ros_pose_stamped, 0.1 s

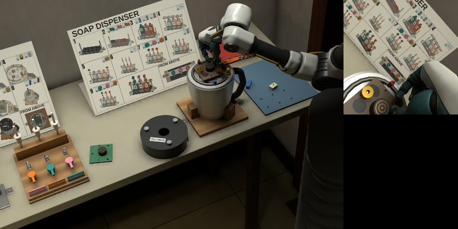R 455 -383 1002, 0 0 -100, 80 -60 0, 4, tips 15 32 124, 16 59 125, 6 43 72, -10 40 64, -21 40 58. Base. Camera 206 1011 2150, 19 -69 -70, -98 -20 -7
pose: {position: {x: 0.4553, y: -0.3827, z: 1.0021}, orientation: {x: 0.895, y: 0.446, z: -0.001, w: 0.001}}
gripper: {position: 0.0041}
thumb: {thumb_x: 0.0154, thumb_y: 0.0322, thumb_z: 0.1240}
index: {index_x: 0.0160, index_y: 0.0591, index_z: 0.1247}
middle: {middle_x: 0.0064, middle_y: 0.0435, middle_z: 0.0719}
ring: {ring_x: -0.0096, ring_y: 0.0401, ring_z: 0.0638}
little: {little_x: -0.0212, little_y: 0.0395, little_z: 0.0577}
base: {forward: 0.0000, left: 0.0000, turn_left: 0.000}

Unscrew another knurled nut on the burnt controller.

pose: {position: {x: 0.4539, y: -0.3834, z: 1.0020}, orientation: {x: 0.769, y: 0.640, z: 0.001, w: 0.000}}
gripper: {position: 0.0000}
thumb: {thumb_x: 0.0168, thumb_y: 0.0453, thumb_z: 0.1200}
index: {index_x: 0.0179, index_y: 0.0477, index_z: 0.1208}
middle: {middle_x: 0.0064, middle_y: 0.0435, middle_z: 0.0690}
ring: {ring_x: -0.0096, ring_y: 0.0401, ring_z: 0.0609}
little: {little_x: -0.0201, little_y: 0.0392, little_z: 0.0556}
base: {forward: -0.0002, left: 0.0001, turn_left: 0.000}
